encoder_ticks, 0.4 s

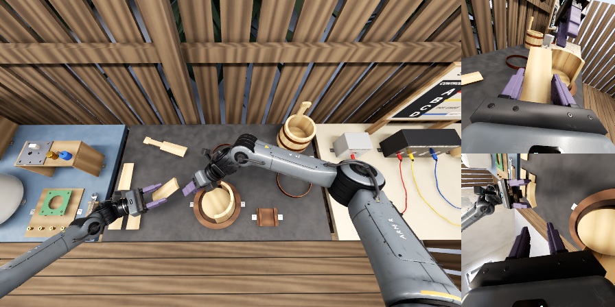R joints 60 14 -87 85 -50 9 -58, 371 149 1024, -30 69 -66, 37 -56 -75, 36. L joints 6 64 -61 83 7 54 -138, 374 284 958, 41 -91 -12, -91 -41 5, 55. Torso joints 675. Base. Head 0 66. Camera 219 0 1705, 41 0 -91, 0 -100 0
2732,2210,1055,3009,1479,2156,1385,36,2121,2777,1358,2995,2128,2668,479,55,675,0,0,2048,2048,2799

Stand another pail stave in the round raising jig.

2672,2224,1107,3013,1538,2126,1474,36,2197,2770,1291,2980,2068,2753,406,45,675,0,0,2048,2048,2799
